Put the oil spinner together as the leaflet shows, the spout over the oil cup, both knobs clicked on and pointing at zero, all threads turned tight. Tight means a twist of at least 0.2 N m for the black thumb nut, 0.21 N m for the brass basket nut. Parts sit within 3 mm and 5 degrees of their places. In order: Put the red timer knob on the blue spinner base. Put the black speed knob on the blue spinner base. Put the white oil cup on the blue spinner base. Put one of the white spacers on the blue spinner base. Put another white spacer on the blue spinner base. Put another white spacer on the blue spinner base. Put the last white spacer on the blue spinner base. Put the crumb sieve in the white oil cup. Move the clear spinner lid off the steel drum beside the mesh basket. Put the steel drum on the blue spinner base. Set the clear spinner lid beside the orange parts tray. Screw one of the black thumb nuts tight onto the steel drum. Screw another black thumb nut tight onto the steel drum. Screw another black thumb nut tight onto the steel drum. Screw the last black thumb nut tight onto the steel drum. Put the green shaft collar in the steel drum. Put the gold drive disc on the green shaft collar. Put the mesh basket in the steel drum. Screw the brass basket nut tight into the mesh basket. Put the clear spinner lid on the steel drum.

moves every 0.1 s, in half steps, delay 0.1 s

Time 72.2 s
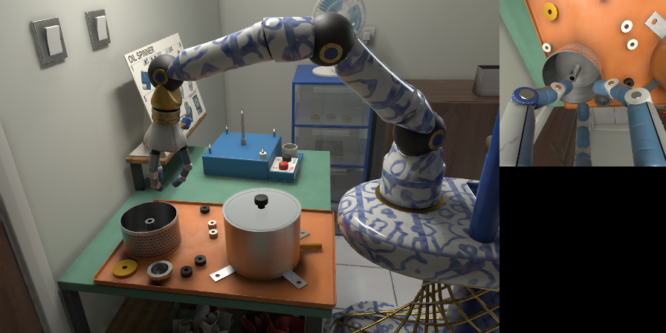C526 R438609459484599501558510419031t500476647i520512646m480512647e525537447

R415550564496522507500
R428558555496518507500
R452556539498512508500
R472550523498506506500
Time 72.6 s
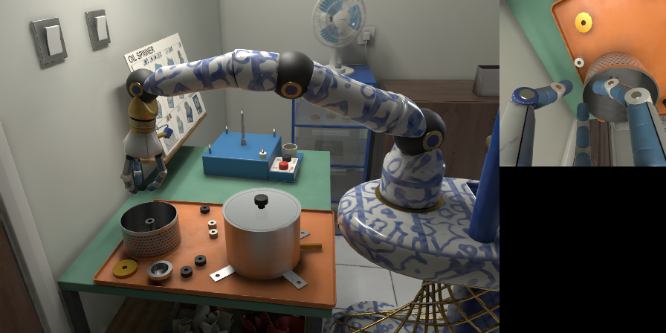C526 R422620472481598502545510411031t500476647i520512646m480512647e513554457

R489530509
hold
hold
hold
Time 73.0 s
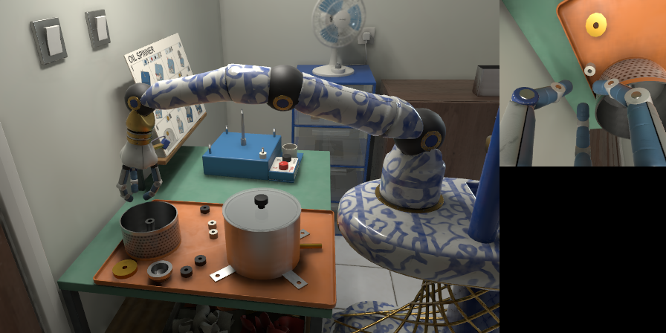C526 R420625474479598501543510411031t500476647i520512646m480512647e512557458

R497504503500504500500
R496510505500506500500
R495528509500506500500e493520496
R497546510500506500500
